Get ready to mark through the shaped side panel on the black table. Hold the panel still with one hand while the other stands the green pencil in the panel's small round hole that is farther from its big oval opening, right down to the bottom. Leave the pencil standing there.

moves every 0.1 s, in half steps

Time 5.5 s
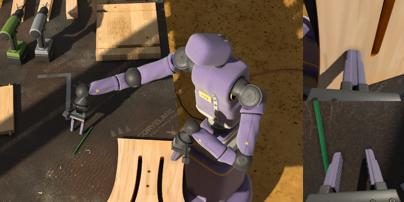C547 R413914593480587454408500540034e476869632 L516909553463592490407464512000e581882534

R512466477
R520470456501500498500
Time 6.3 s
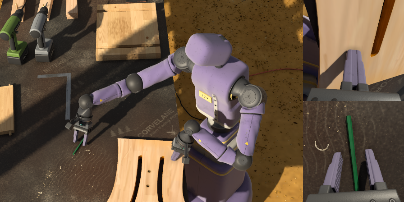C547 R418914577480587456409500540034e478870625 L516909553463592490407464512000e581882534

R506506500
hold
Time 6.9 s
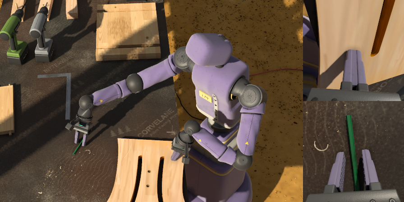C547 R418914577480587456409500540017e478870624 L516909553463592490407464512000e581882534

hold
R504502502
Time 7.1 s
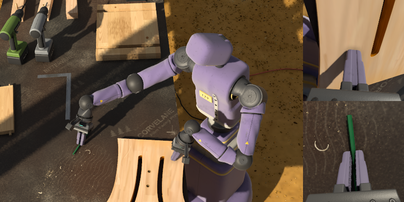C547 R418914577480587456409500540006e478870624 L516909553463592490407464512000e581882534

hold
R506500502500498500500
R510492498496494498500
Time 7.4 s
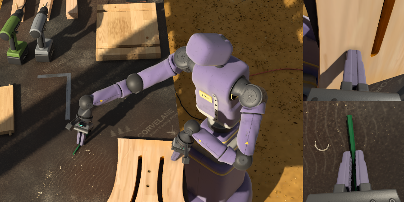C547 R418914577481587455408500540006e478870624 L516909553463592490407464512000e581882534

R518480494492488499500e502506501
R528464490484480498500e504512510
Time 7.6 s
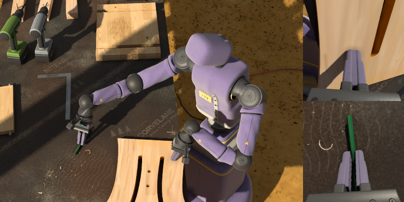C547 R420912576483586452407502536006e478871625 L516909553463593490407464512000e581882534

R539454484478476495500
R549450477476472494500
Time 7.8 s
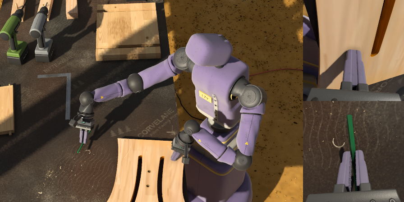C547 R424908574489582444404506527006e478872627 L516909553463592490407464512000e581882534

R555450471476470494500
R562452465474472494500
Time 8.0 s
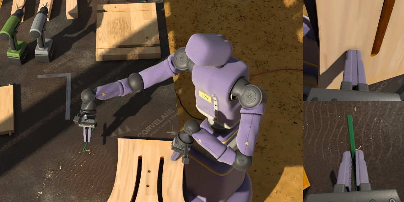C547 R429902571497577436402509515006e479874629 L516909553463592490407464512000e581882534

R568454461475472492500
R573454459475472492500
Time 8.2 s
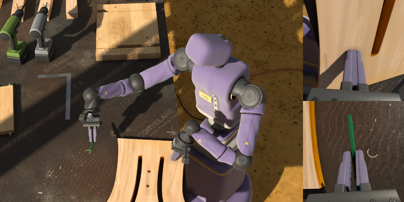C547 R436898567506571430401513504006e480875630 L516909553463592490407464512000e581882534

R577456454473472491500
R581460451472474490500e518522477
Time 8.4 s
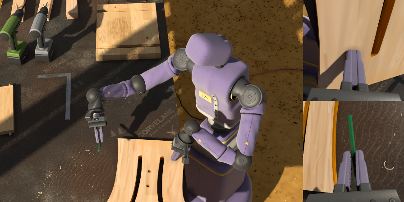C547 R442894563513565426401515496006e481877629 L516909553463592490407464512000e580882534

R584460448472474490500e520524472
R586462445472474490500e521522470
